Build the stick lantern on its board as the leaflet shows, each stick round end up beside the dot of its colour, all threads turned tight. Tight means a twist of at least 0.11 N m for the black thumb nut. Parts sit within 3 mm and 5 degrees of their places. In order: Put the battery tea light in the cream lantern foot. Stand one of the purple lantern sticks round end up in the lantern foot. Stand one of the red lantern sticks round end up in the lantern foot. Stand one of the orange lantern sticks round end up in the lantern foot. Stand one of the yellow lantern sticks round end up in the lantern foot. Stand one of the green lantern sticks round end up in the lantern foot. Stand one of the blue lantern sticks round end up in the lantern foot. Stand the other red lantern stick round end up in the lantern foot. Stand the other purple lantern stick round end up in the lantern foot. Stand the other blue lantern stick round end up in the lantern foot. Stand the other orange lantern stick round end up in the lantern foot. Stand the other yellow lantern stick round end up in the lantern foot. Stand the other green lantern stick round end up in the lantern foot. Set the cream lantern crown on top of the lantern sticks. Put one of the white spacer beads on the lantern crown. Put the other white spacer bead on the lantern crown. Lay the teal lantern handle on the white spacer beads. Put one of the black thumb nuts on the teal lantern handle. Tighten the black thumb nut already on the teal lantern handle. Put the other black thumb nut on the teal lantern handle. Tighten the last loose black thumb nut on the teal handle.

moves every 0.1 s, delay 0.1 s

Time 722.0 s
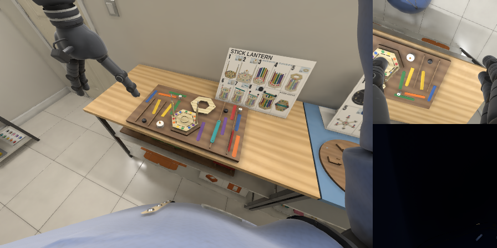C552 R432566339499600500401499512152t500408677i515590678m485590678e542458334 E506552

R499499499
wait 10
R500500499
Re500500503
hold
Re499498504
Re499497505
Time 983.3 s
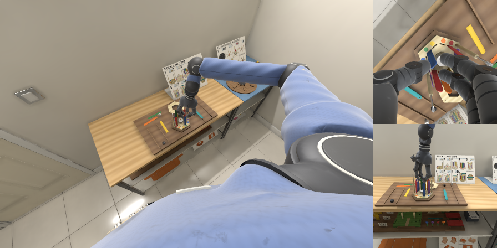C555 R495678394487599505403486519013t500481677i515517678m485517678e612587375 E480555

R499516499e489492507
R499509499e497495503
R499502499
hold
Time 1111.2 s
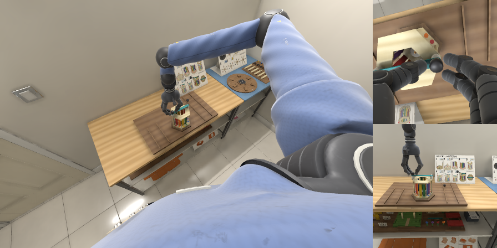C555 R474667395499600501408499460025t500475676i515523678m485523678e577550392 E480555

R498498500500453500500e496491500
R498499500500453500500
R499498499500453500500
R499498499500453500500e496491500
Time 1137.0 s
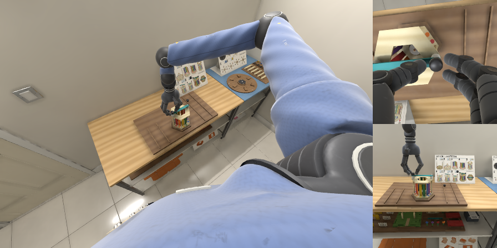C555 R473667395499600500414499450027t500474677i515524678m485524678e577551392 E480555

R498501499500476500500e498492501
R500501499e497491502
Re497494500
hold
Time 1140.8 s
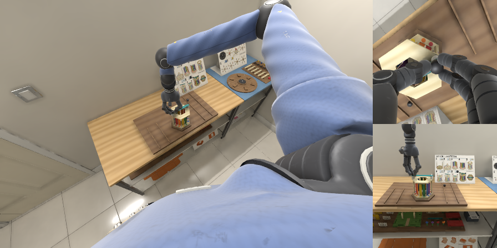C555 R474668395500600500400500507010t500483675i515513677m485517678e574543393 E480555

R499499499501513500500
R499499498501508500500
R500499499500507500500
R500499499500507500500i500495497
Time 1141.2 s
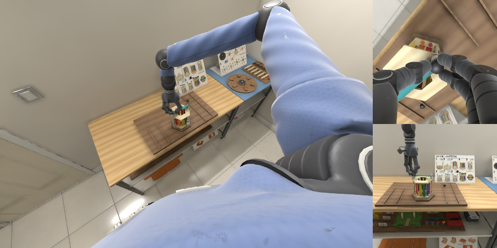C555 R474669395500600501403499524010t500483675i515513677m485518678e574545393 E480555

R499499499500506500500
R499499499500506500500
R500499499500507500500
R499499499500498500500
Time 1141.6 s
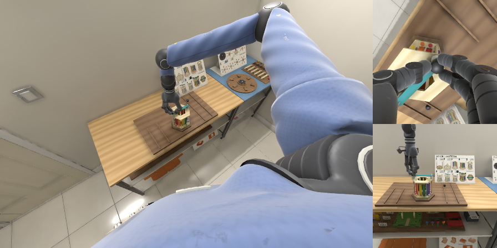C555 R474669395500600501406499533010t500483675i515514676m485518678e575545393 E480555

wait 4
Rt500508497i500496499m500490496
Rt500502499i500499500m500498499
Rt500499500i500501500m500501500
Rt500498500i500503500m500502500
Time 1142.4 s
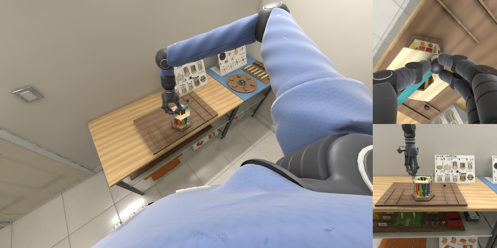C555 R474669395500600500405500530012t500482676i515514677m485518678e574546393 E480555

Rt500497500i500504500m500503500
R500499498t500497500i500504500m500504500
Rt500497500i500503500
Rt500499500
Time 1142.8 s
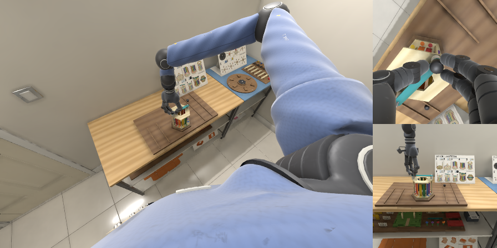C555 R474669394500600500405499530019t500478676i515518677m485521678e575546393 E480555

R499496499t500499501i500503501
R499489499t500499501i500503501m500501500e502491500
R501482502500498500500t500498501i500503501e500477499
R504477511500491500500e502468497
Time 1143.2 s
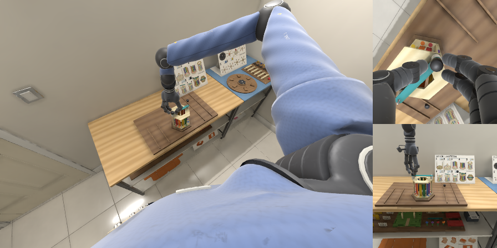C555 R474667394499600500404499530023t500477677i515521678m485523678e575545393 E480555

R508478520500482500500e504470496
R509488525500472500500e503478497
R510499527500464500500t500498500i500503500m500502500e502486498
R510507526500460500500e499495499
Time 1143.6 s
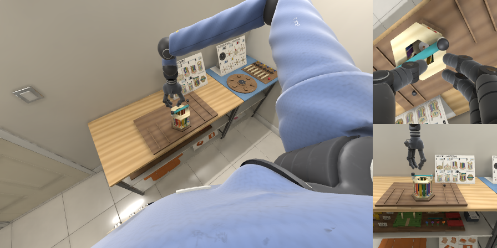C555 R477660404499600500400499497024t500476677i515522678m485523678e576531392 E480555

R509507525500459500500e500495499
R509507525501459500500
R509507525501459500500
R509508524501458500500e494497501
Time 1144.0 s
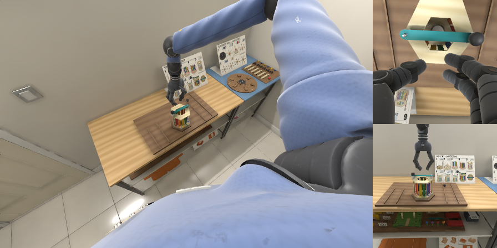C555 R482663416499600500421500439028t500474677i515525678m485525678e575527391 E480555

R509509524501458500500e492496501
R509510525501458500500e491497501
R509510525501458500500e490498501
R509509525501458500500e489496501
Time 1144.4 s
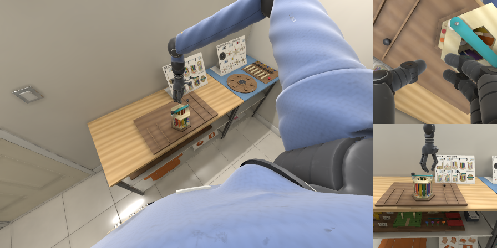C555 R486669427500600500473500404029t500474677i515525678m485525678e573525391 E480555

R509510524501458500500e487496501
R508511523501458500500
R509512524501458500500
R509512524501458500500
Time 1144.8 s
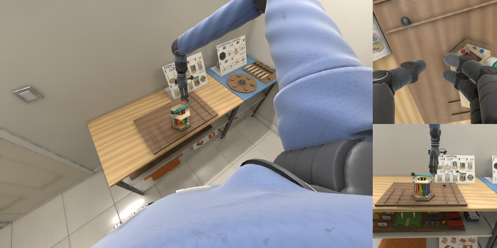C555 R490674438500600500537501407029t500474677i515525678m485525678e567523391 E480555

R509513523501458500500e480501502
R508513522501458500500e477501502
R507514522501458500500
R508516521501458500500
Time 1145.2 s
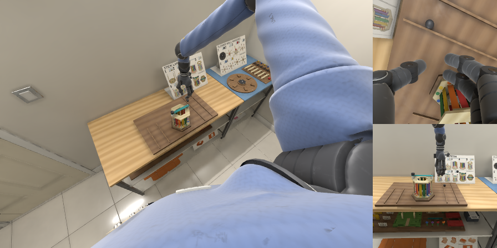C555 R494681449500600501585501448029t500474677i515525678m485525678e559522392 E480555

R508517520500458500500
R507519518500458500500
R506522516501460500500
R505526514501465500500e499536504
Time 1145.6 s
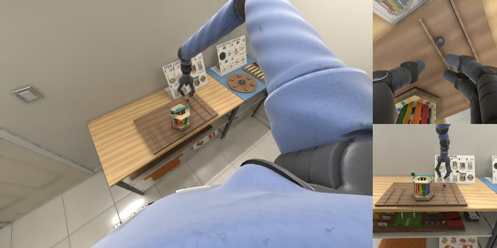C555 R498690458500600500600500509029t500474677i515525678m485525678e553528393 E480555

R504528511501473500500e500541504
R503526506501485500500e503540503
R500519502501495500500e502532502
R500511498501499500500e500519502
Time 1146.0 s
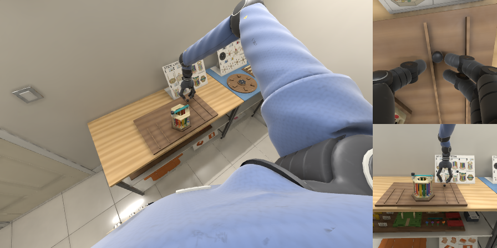C555 R499702463499600500591500541029t500474677i515525678m485525678e554543394 E480555

Re499509501
hold
hold
hold
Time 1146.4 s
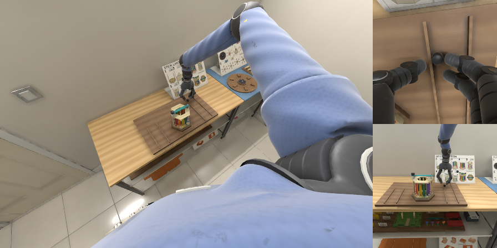C555 R499703463499600501591500542029t500474677i515525678m485525678e554545395 E480555

hold
R499499499
R498500499e498511501
R498502498e500515501
R499504498e498514500
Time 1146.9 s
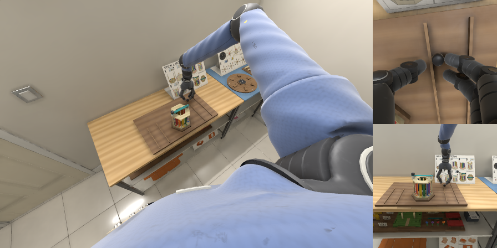C555 R499704463499600501591500542029t500474677i515525678m485525678e555546395 E480555

R500504499e498514500
R499504499
R500503499
R499504498
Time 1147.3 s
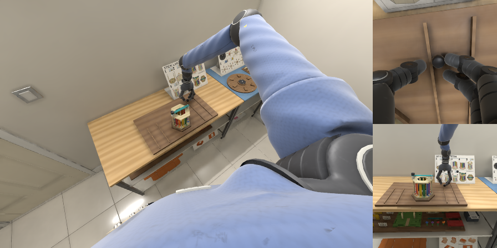C555 R499707463499600501591500542029t500474677i515525678m485525678e555550395 E480555

R499504499e498514499
R500504499e499516500
R501504498e498513500
R499504499e497513499
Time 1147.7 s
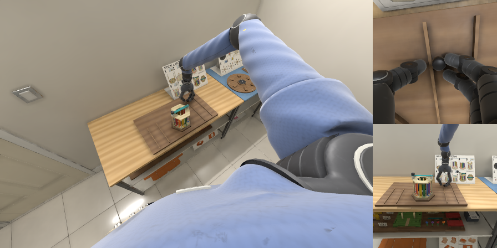C555 R499710463499600501591500542029t500474677i515525678m485525678e556554395 E480555

R498504498e497515500
R499504499
R500498498
Rt500499500
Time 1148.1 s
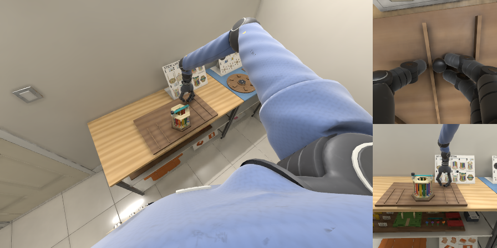C555 R498711463499600501591500542028t500474677i515525678m485525678e556556395 E480555

hold
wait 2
Rm500499500
Rt500505500i500495500m500494500
hold
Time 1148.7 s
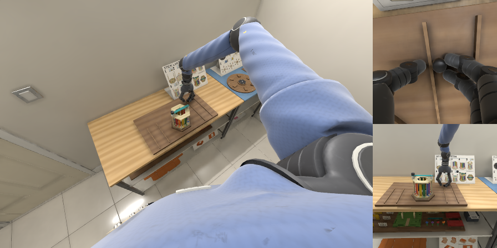C555 R499710463499600501591500542029t500473677i515525678m485525678e557556394 E480555

Rt500505500m500494500
Rt500505500i500501500m500494500
Rt500505500m500499500
Rt500501499i500498499m500498499
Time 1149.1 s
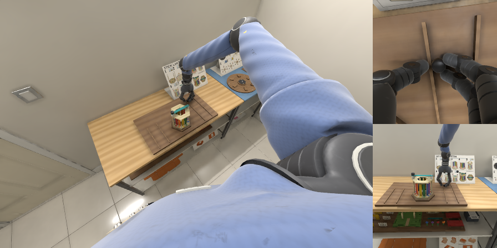C555 R499710463499600501591500541020t500479677i515522678m485520679e556556394 E480555

Rt500503499i500494499m500496498
Rt500504498i500493498m500493497
R499497499t500505498
R499494499t500505498i500494498
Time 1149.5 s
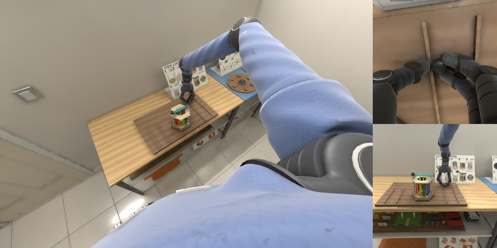C555 R499710463499600501591500542018t500480676i515522678m485520678e557556394 E480555

R499494498t500505498m500494498
Rt500503499
Rt500503499i500496499m500495499
R499498499
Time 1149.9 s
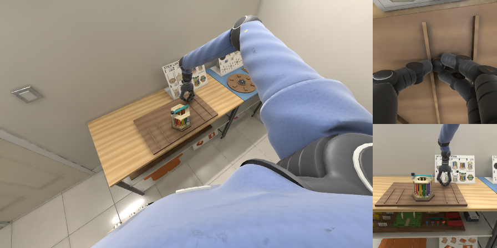C555 R499709463499600501591500542011t500484675i515519677m485517677e557555394 E480555

Ri500495499
hold
hold
R499499498
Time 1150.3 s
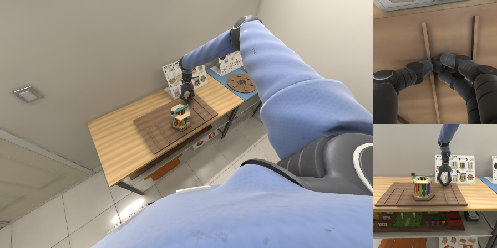C555 R499709463499600501591500542010t500485675i515518677m485516677e557555394 E480555

R499498498
R499491498e502505500
R499486498e507505499
R500489499t500502500e504507500
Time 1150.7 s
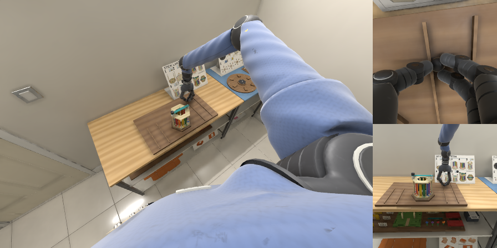C555 R499708463500600501591500542007t500486674i515517677m485515677e558555394 E480555

R500495499t500502500i500498500m500497500
Rt500495503i500503502m500503502
Rt500499503i500499502m500499502
Rt500500502m500498501
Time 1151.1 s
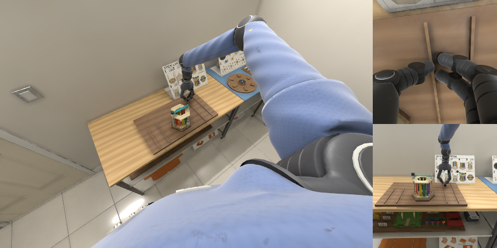C555 R499705463499600501591500542004t500487675i515514677m485512677e560555394 E480555

Rt500504500i500496500m500496500
Rt500505500i500495500m500495500
Rt500496500i500502500m500505500
R499494499500505500500t500486500i500512500m500514500e501509499
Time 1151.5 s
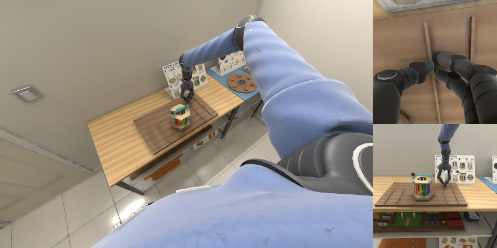C555 R499705463499600501591500542000t500488676i515512678m485510678e560555394 E480555

R499490499500512500500t500485500i500513500m500515500e507513498
R501488500500524500500e510514497
R503487502500535500500
R504489503500541500500m500502500
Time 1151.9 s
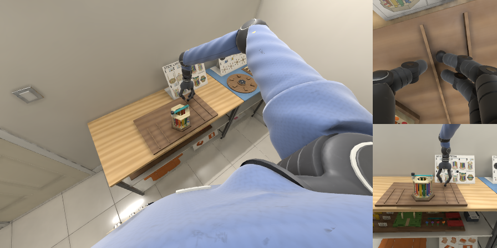C555 R499702463499600501597500523026t500475677i515523678m485523678e564558394 E480555

R504492505500542500500
R504497505500539500500
R503503503500534500500
R502509501500522500500
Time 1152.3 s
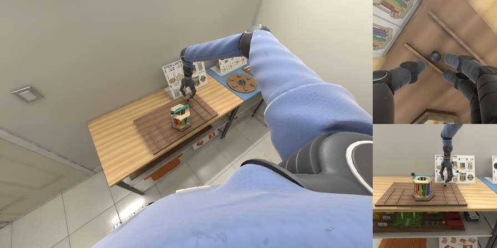C555 R501699466499600501592501462028t500473677i515525678m485525678e568563393 E480555

R500512499500511500500
R499508498
hold
hold
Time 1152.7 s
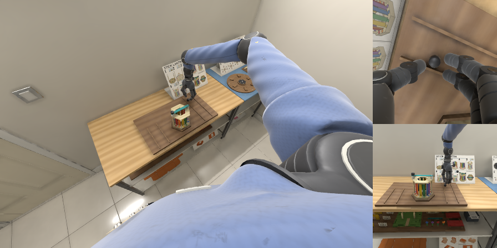C555 R501704466499600501582501442029t500473677i515525678m485525678e567568392 E480555

hold
hold
hold
R499500499
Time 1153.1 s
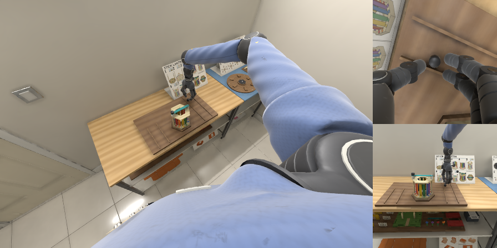C555 R501704466499600501582501443029t500473677i515525678m485525678e568568392 E480555

R500501499
R500502498
R500503498
R500504498
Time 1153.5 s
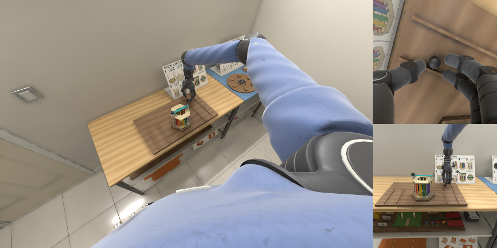C555 R502705466499600501582501443029t500473677i515525678m485525678e567569392 E480555

R500504499
R499504499
R499504499
R500503499
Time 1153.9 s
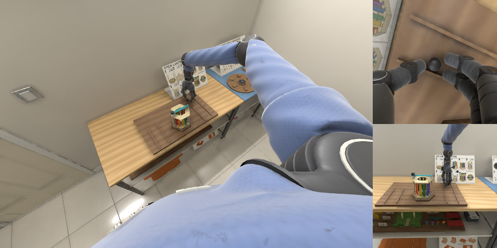C555 R501708466499600501582501443029t500473677i515525678m485525678e566570392 E480555

R500503498
R500504498
R500504498
R499504499
